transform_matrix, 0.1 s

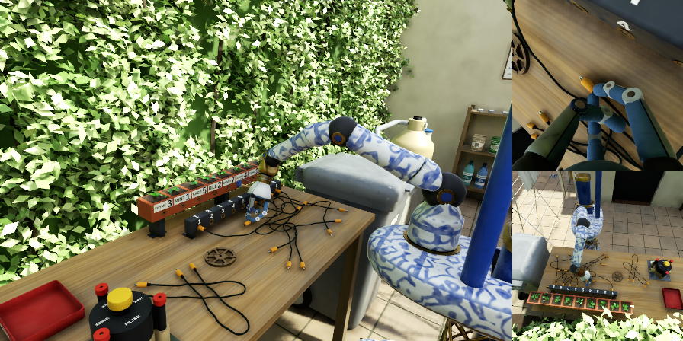R 648 155 25, 1 44 -90, -5 -90 -44, 15, tips 0 29 102, 8 -3 142, -8 -3 142. Base. Camera -19 1038 602, 56 -76 -32, -79 -61 4
matrix: 0.999 -0.048 0.013 0.648 -0.049 -0.895 0.443 0.155 -0.010 -0.443 -0.897 0.025; gripper: 0.015; thumb: 0.000 0.029 0.102; index: 0.008 -0.003 0.142; middle: -0.008 -0.003 0.142
base: 0.000 0.000 0.000

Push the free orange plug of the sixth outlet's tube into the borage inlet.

matrix: 0.999 -0.049 0.012 0.648 -0.049 -0.895 0.443 0.155 -0.011 -0.443 -0.897 0.029; gripper: 0.026; index: -0.017 -0.006 0.125; middle: 0.016 -0.006 0.126
